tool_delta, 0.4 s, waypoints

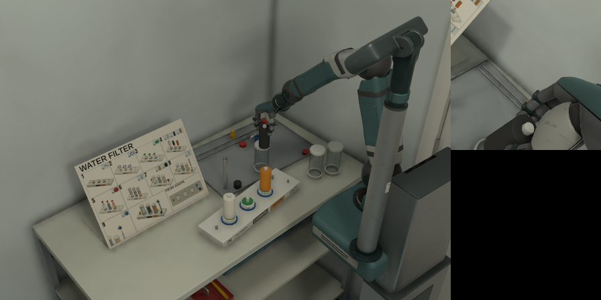R 127 1146 1619, 0 100 0, -62 0 78, 32, tips 15 22 124, 24 70 125, 6 69 125. Base. Camera 1378, -1 61 79, 100 1 0

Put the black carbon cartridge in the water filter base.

R629418501500500466486t503526492i498487497m500487495
